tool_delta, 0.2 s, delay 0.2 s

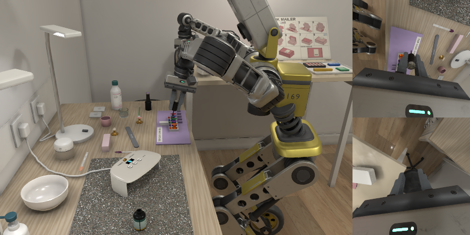R 42 396 1559, 0 100 0, -62 0 -78, 35. L -5 430 1033, -23 97 -1, -97 -23 -8, 18. Base. Camera 1314, 0 42 91, 100 0 0

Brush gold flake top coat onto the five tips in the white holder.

R500500500500500500500 L613529505507501501482 B500500500
